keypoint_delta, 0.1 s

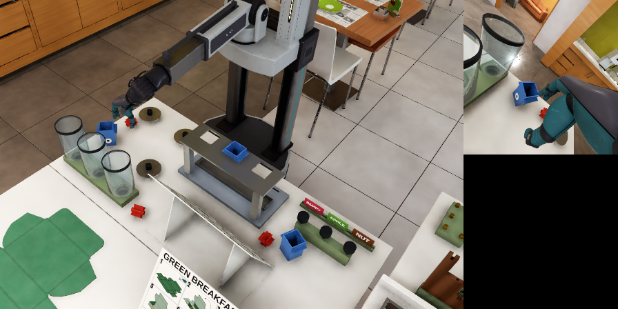R -348 1132 1217, 0 100 1, -80 -1 61, 72, tips 15 4 122, 24 91 123, 7 91 123, -9 32 78, -18 32 70. Base. Camera 2067, 4 73 68, 100 -6 0

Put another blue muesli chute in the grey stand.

R478507510489500489509500511t500500500i500500500m500500500r500500500l501500500 B500500500
